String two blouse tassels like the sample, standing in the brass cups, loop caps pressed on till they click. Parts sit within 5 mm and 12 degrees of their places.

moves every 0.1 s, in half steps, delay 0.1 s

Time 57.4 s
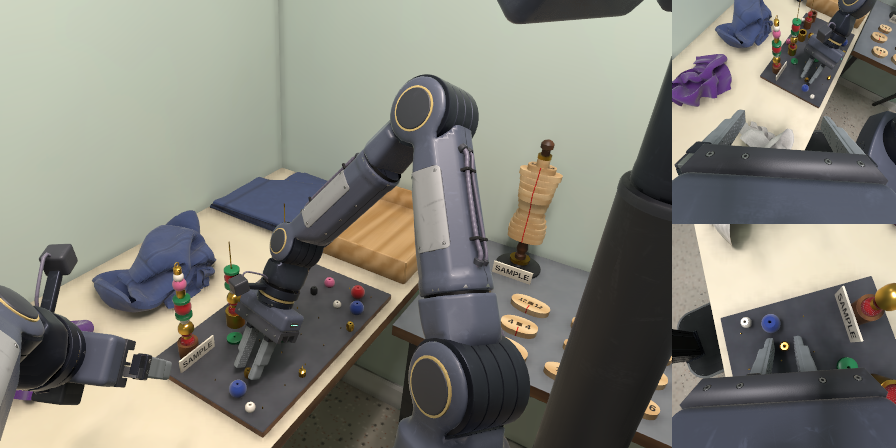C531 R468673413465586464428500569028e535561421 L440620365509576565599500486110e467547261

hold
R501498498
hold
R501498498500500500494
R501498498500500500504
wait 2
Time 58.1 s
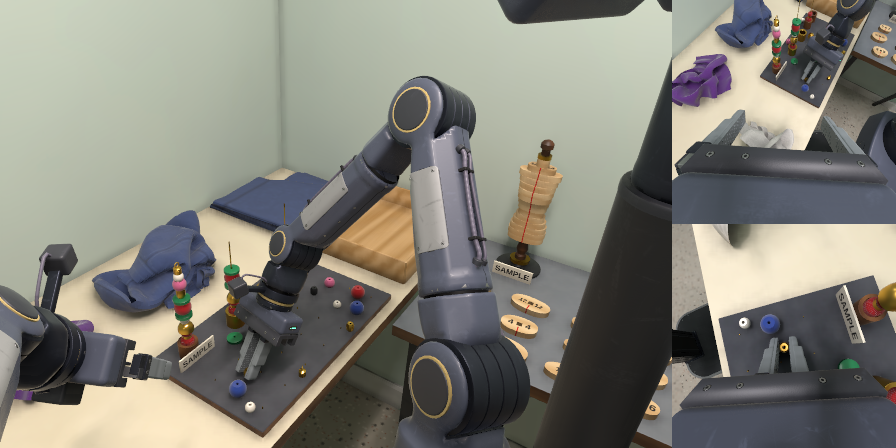C531 R468674413465587464428500569014e535562421 L440620365509576565599500486110e467547261

R503486499
R502468501500498500500
R500444513
R498424527500496500500
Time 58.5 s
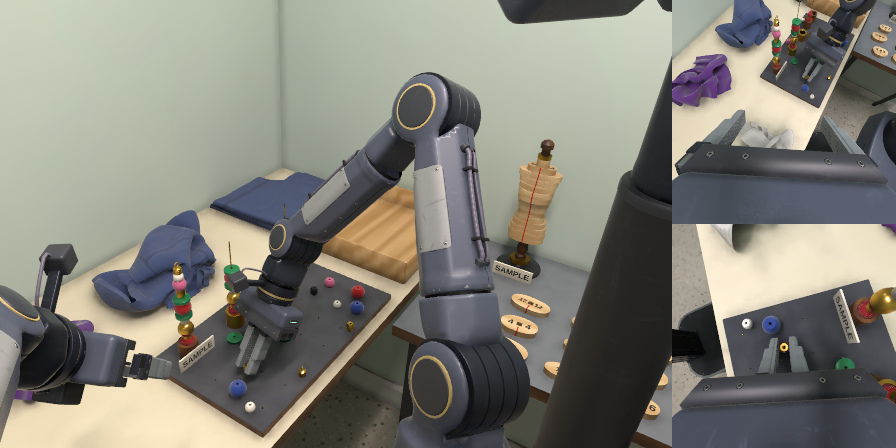C531 R468668414466587464427500569014e537558418 L440620365509576565599500486110e467547261

R498412541499492502500
R500404554497490501500
R503406559497490501500
R504410562497490501500
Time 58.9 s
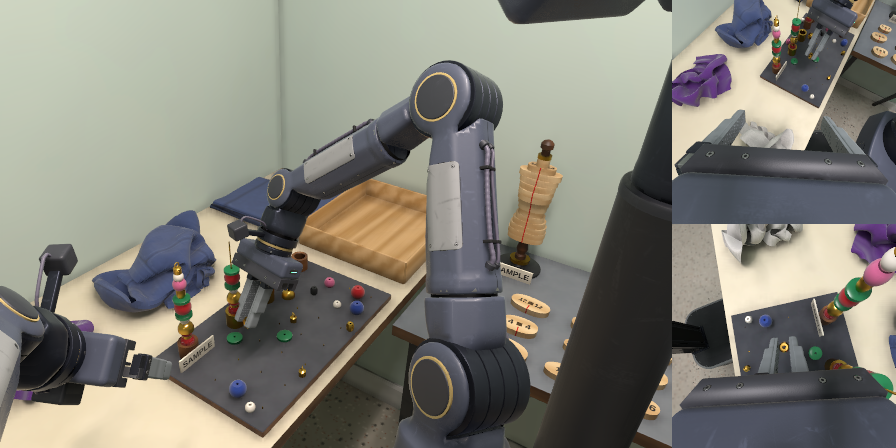C531 R467651423467586461424500565014e540555413 L440620365509576565599500486110e467547261

R502410568497490501500
R499416571499490502500
R488432572500490500500e482524530
R476446570503492499500
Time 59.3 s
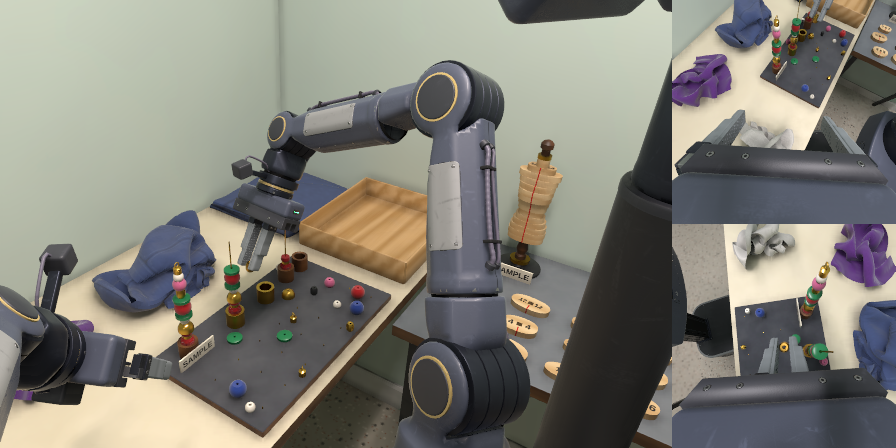C531 R467631440470585458419500558014e540556415 L440620365509576565599500486110e467547261

R469464559503494499500
R470478543503496499500
R478488529503498499500
R486492519
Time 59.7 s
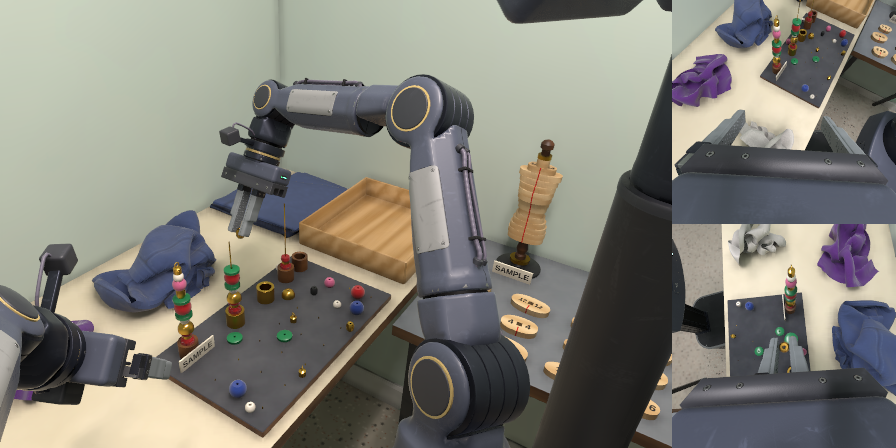C531 R461626450472586458417500555014e534561420 L440620365509576565599500486110e467547261

hold
R498498499
hold
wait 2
R495498488
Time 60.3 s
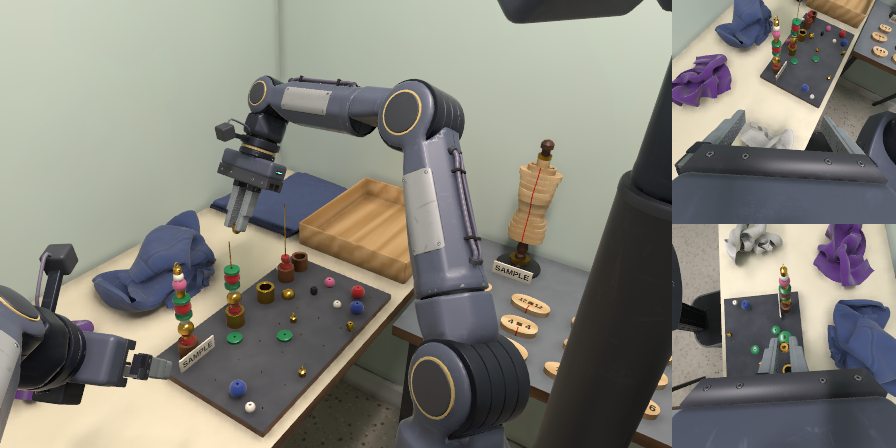C531 R460625452472586458417500555014e532563422 L440620365509576565599500486110e467547261

R488498477
R487500475
R491502482
R495504490
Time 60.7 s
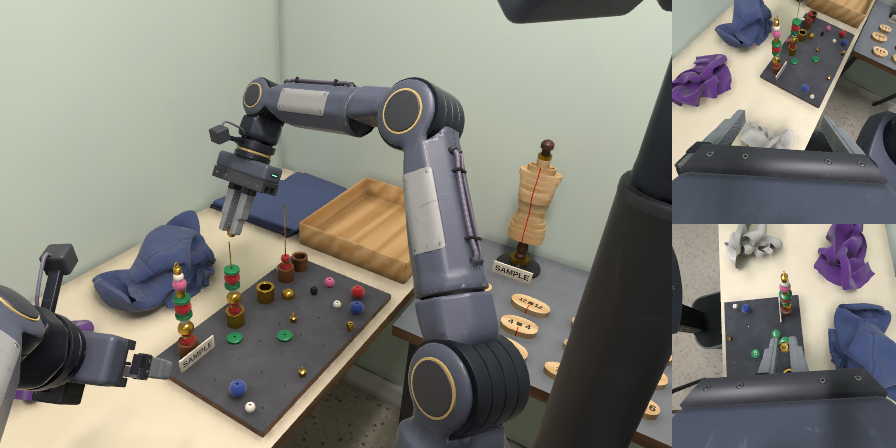C531 R457626448472587458417500555014e531562421 L440620365509576565599500486110e467547261

R498506493
R499512496
R501518498
R503536499
